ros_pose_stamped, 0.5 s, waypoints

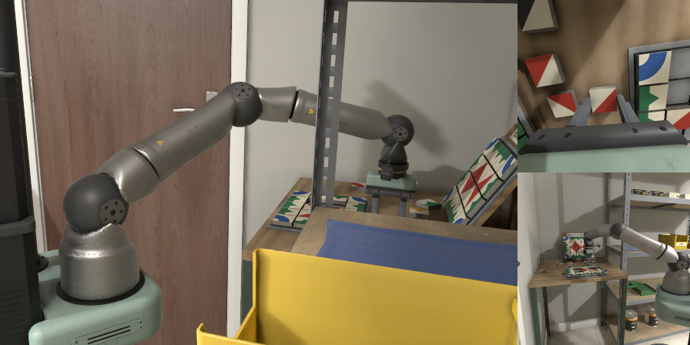R 683 -154 17, 0 0 -100, -59 81 0, 47. Base. Camera -231 -885 443, 56 78 -27, 82 -58 3
pose: {position: {x: 0.6826, y: -0.1540, z: 0.0173}, orientation: {x: -0.310, y: 0.951, z: -0.001, w: 0.000}}
gripper: {position: 0.0471}
base: {forward: 0.0000, left: 0.0000, turn_left: 0.000}

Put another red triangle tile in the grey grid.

pose: {position: {x: 0.6837, y: -0.1179, z: 0.0573}, orientation: {x: -0.450, y: 0.893, z: -0.001, w: 0.001}}
gripper: {position: 0.0371}
base: {forward: -0.0004, left: 0.0004, turn_left: 0.000}
